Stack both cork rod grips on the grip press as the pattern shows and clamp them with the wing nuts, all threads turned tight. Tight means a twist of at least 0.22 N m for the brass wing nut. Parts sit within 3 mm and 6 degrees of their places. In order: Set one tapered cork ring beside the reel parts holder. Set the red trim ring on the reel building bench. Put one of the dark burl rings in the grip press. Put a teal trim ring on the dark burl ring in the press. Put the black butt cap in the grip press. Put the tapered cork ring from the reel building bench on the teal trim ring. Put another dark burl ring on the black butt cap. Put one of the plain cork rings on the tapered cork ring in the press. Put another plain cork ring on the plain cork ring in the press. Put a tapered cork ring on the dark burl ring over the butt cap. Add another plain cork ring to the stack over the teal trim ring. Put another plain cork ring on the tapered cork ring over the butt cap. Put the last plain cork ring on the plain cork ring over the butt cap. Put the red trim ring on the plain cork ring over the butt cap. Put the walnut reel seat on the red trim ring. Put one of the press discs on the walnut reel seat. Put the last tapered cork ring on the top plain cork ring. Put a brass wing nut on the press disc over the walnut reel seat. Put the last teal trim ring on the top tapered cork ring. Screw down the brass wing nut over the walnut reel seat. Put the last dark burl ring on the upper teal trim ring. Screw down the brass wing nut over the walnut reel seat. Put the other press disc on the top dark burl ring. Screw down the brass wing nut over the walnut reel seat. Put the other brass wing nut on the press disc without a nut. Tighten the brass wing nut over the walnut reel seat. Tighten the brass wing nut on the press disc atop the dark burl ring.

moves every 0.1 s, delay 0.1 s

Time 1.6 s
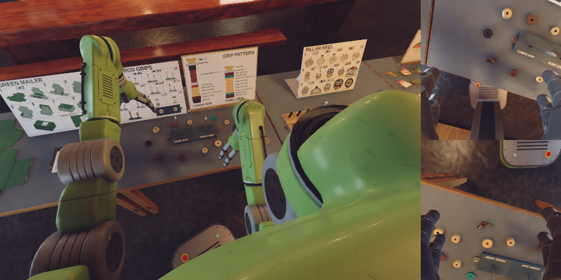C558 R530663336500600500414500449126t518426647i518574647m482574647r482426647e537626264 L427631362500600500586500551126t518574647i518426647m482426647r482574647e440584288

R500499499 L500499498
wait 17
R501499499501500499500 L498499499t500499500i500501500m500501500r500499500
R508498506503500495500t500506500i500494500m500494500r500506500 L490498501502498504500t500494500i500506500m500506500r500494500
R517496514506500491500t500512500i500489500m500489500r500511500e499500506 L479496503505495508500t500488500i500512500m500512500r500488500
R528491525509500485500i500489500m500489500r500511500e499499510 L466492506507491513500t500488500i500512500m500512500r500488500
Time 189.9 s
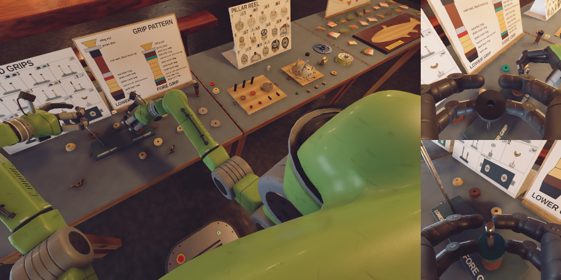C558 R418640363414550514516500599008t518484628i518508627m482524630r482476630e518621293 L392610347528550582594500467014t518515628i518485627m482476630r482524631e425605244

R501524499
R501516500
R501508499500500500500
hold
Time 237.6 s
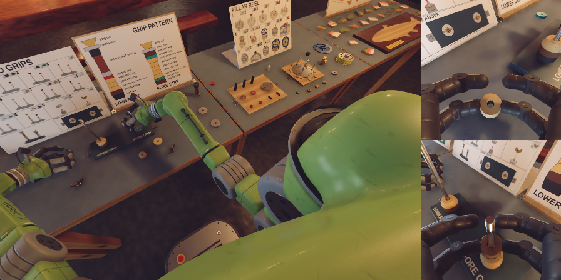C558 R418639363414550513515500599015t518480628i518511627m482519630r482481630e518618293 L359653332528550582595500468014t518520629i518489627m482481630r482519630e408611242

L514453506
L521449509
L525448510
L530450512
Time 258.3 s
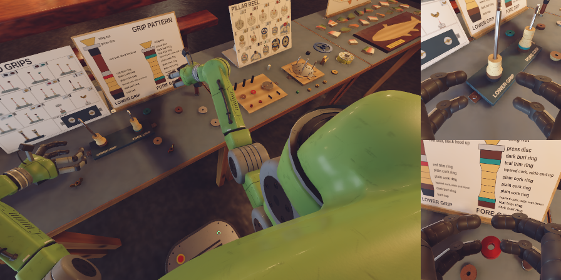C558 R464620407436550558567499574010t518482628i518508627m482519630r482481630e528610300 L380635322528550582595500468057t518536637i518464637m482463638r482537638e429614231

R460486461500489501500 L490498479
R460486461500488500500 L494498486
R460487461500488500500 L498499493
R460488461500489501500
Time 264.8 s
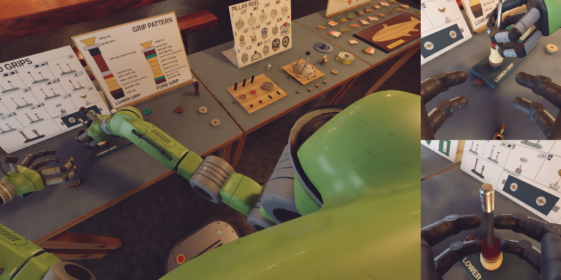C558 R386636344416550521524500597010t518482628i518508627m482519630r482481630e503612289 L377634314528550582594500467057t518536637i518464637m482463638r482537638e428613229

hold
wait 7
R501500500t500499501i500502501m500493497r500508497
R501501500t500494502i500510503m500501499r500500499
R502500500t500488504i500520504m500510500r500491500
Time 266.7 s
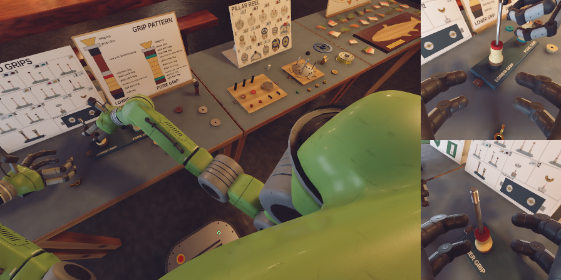C558 R397626348414550515517499599048t518468631i518532630m482533631r482468630e509611290 L377634315528550582594500467057t518536637i518464637m482463638r482537638e428613229

R536477535499489500500
R534481538500488500500
R534483540500489500500
R533484542500490500500
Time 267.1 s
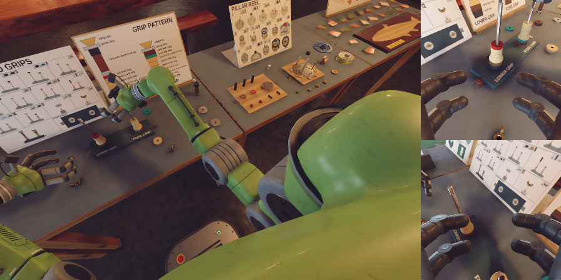C558 R411618362413550501501499600048t518468631i518532630m482533631r482468630e511606299 L377634315528550582594500467057t518536637i518464637m482463638r482537638e428613229

R534486543500491500500
R535489543500494500500
R536491542500497500500
R536493541
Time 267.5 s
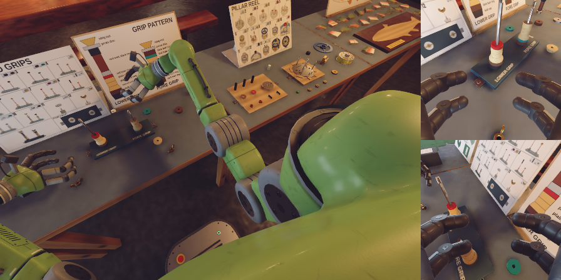C558 R425613379413549492491500600048t518468631i518532630m482533631r482468630e513598314 L377634314528550582594500467057t518536637i518464637m482463638r482537638e428613228

R537495540500502500500
R539497539500505499500
R540499537500508499500
R541501535500511500500
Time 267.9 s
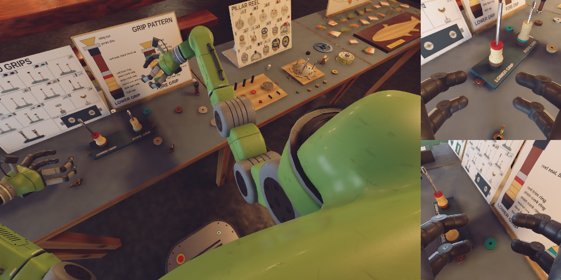C558 R440611396413550495494500600048t518468631i518532630m482533631r482468630e518592325 L377634314528550582594500467057t518536637i518464637m482463638r482537638e428613228

R542505534500513500500
R543507532501514500500
R544510529501515500500
R544516526500515500500
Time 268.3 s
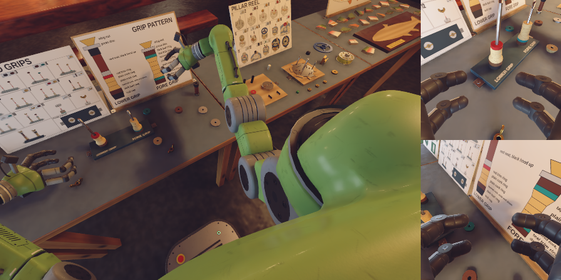C558 R457613410414549510512500599048t518468631i518532630m482533631r482468630e525592328 L377634314528550582594500467057t518536637i518464637m482463638r482537638e428613228

R543521523500515500500
R540527520500514500500
R535533516500513500500
R525535511501510499500
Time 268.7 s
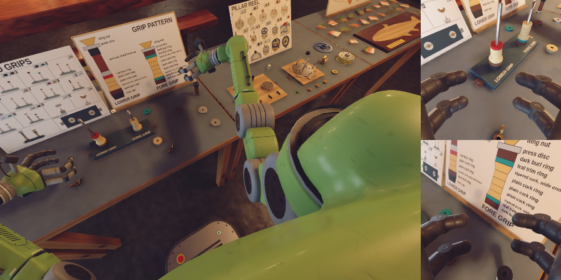C558 R474623420417549527531501595048t518468631i518532630m482533631r482468630e532597327 L377634314528550582594500467057t518536637i518464637m482463638r482537638e428613228

R516532507501507499500
R507525503500505500500
R503516501500503500500
R501508499
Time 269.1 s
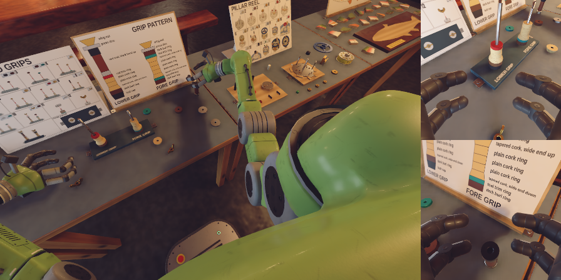C558 R480635423420549534540500592048t518468631i518532630m482533631r482468630e534603325 L377634314528550582594500467057t518536637i518464637m482463638r482537638e428613228

hold
hold
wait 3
R499498498
hold
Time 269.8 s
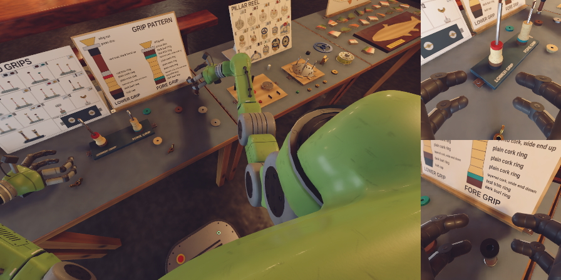C558 R480637423421550535540500592048t518468631i518532630m482533631r482468630e534604324 L377634314528550582594500467057t518536637i518464637m482463638r482537638e428613228

R499499499
hold
hold
R500509498t500502500i500497500m500497500r500503500
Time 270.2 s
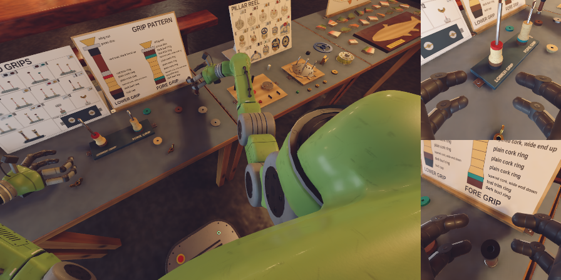C558 R480637423421550535540500592048t518468631i518532630m482533631r482468630e534604324 L377634314528550582594500467057t518536637i518464637m482463638r482537638e428613228

R500517498t500508500i500492500m500491500r500509500
R500515498500501500500t500511500i500488500m500488500r500512500
R500506499t500511500i500488500m500488500r500512500
Rt500510499i500488500m500488500r500512500
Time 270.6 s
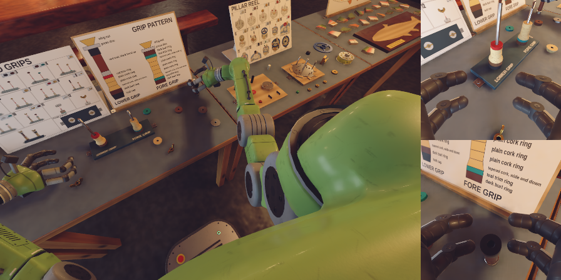C558 R480641423421550535541500591035t518474631i518526630m482526631r482474630e534606324 L377634314528550582594500467057t518536637i518464637m482463638r482537638e428613228

Rt500507500i500495500m500495500r500505500
Rt500505500i500495500m500500499r500499500
Rt500493500i500499499m500496498r500503498
Rt500494498i500496497m500493496r500507496
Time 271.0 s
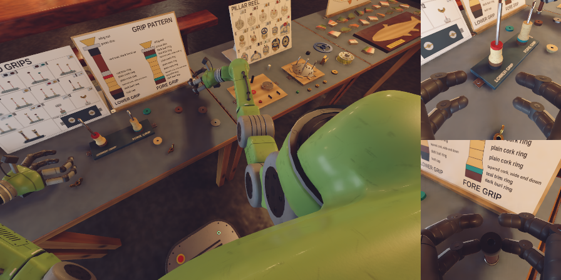C558 R480642423421550536541500591015t518485631i518516631m482520632r482480632e534606324 L377634314528550582594500467057t518536637i518464637m482463638r482537638e428613228

R500499499t500497497i500495496m500490495r500510495
Rm500491496
Ri500497499r500509496
hold
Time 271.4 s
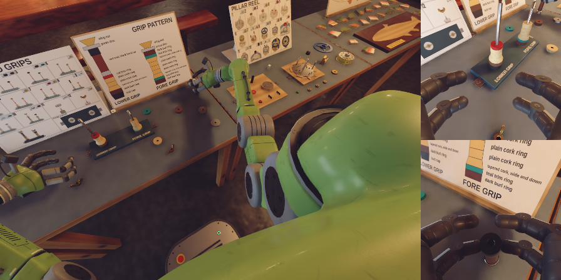C558 R480642423421550536541500591015t518480628i518511627m482519630r482481630e534606324 L377634314528550582594500467057t518536637i518464637m482463638r482537638e428613228

hold
R498498497
R495496495
R489493489
R483489483500499500500
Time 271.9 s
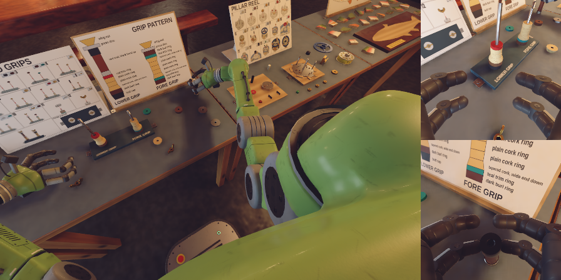C558 R479641422421550536541500591013t518481628i518510627m482519630r482481630e534606323 L377634314528550582594500467057t518536637i518464637m482463638r482537638e428613228

R474484477
R467479472500498500500
R463476468500498500500
R462474467500498501500
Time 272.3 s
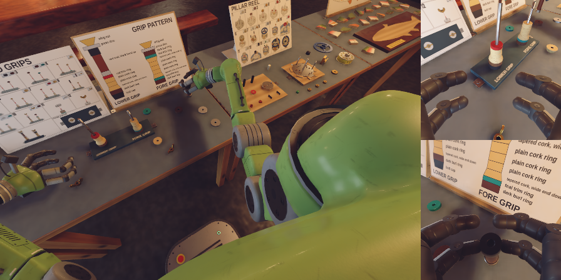C558 R469636414421550535540500592013t518481628i518510627m482519630r482481630e530608316 L377634314528550582594500467057t518536637i518464637m482463638r482537638e428613228

R462474467500497501500
R462473467500497500500
R462472467500497500500
R462472467500497500500
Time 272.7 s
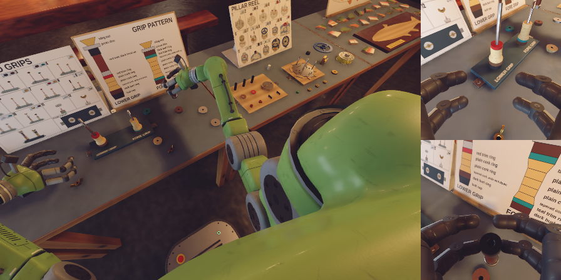C558 R453625401420550533537500593013t518481628i518510627m482519630r482481630e525608308 L377634314528550582594500467057t518536637i518464637m482463638r482537638e428613229

R462472467500497501500
R462472467500497501500
R462474467500496500500
R462473467500496500500
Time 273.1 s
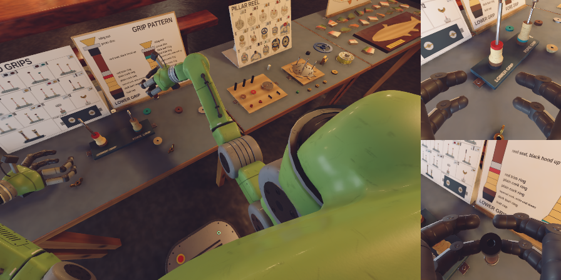C558 R437614388418549530534500594013t518481628i518510627m482519630r482481630e521606302 L377634314528550582594500467057t518536637i518464637m482463638r482537638e428613229

R461474466500497500500
R462475466500497500500
R461476466500497500500
R461477466500497501500
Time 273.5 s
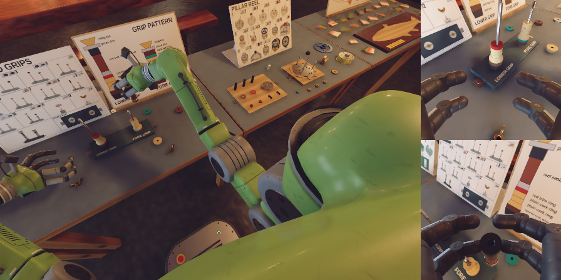C558 R421604374417550526530499595013t518481628i518510627m482519630r482481630e515602299 L377634314528550582594500467057t518536637i518464637m482463638r482537638e428613229

R460480464
R459483464500498500500
R459486464500498500500
R459488465500498500500
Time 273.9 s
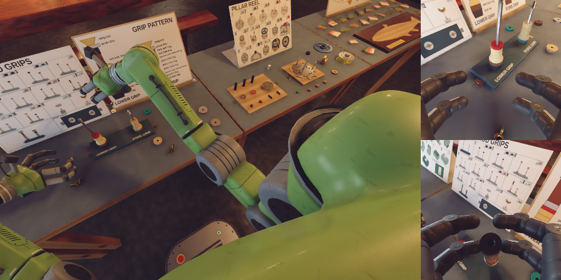C558 R404596360417550524527500596013t518481628i518510627m482519630r482481630e507598296 L377634314528550582594500467057t518536637i518464637m482463638r482537638e428613229

R465494468500498500500
R472496474
R481499482500499501500
R488499488
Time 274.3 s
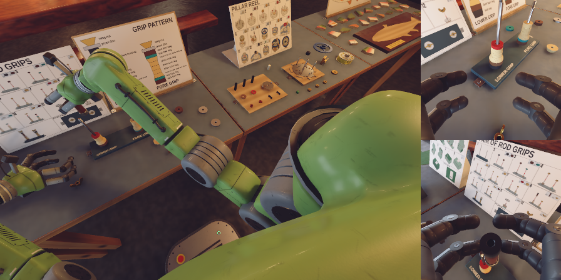C558 R389593347416550522525499597013t518481628i518510627m482519630r482481630e499595294 L377634315528550582594500467057t518536637i518464637m482463638r482537638e428613229

R495500494
hold
R502499499
hold
